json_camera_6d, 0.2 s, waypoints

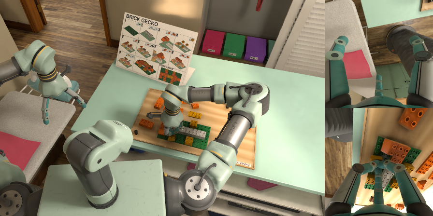R 36 105 1119, -2 64 77, 49 -67 56, 0, tips 0 -6 147, 3 3 144, -6 2 146. L -382 -8 967, -1 65 76, 100 -4 6, 142, tips 0 82 147, 71 -41 147, -71 -41 147. Base. Camera 970, 2 -65 -76
{"right": {"position": [0.036, 0.105, 1.119], "rotation": [-0.871, -0.388, 0.301, 0.491, -0.666, 0.561], "gripper": 0.000, "thumb": [0.000, -0.006, 0.147], "index": [0.003, 0.003, 0.144], "middle": [-0.006, 0.002, 0.146]}, "left": {"position": [-0.382, -0.008, 0.967], "rotation": [-0.071, -0.758, 0.648, 0.997, -0.045, 0.058], "gripper": 0.142, "thumb": [0.000, 0.082, 0.147], "index": [0.071, -0.041, 0.147], "middle": [-0.071, -0.041, 0.147]}, "base": [0.000, 0.000, 0.000]}

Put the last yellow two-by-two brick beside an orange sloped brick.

{"right": {"position": [0.040, 0.096, 1.104], "rotation": [-0.845, -0.415, 0.338, 0.535, -0.637, 0.554], "gripper": 0.034, "thumb": [0.000, 0.020, 0.129], "index": [-0.025, -0.014, 0.120], "middle": [0.024, -0.014, 0.120]}, "left": {"position": [-0.381, -0.009, 0.968], "rotation": [-0.071, -0.758, 0.648, 0.997, -0.044, 0.058], "gripper": 0.142, "thumb": [0.000, 0.082, 0.147], "index": [0.071, -0.041, 0.147], "middle": [-0.071, -0.041, 0.147]}, "base": [0.000, 0.000, 0.000]}
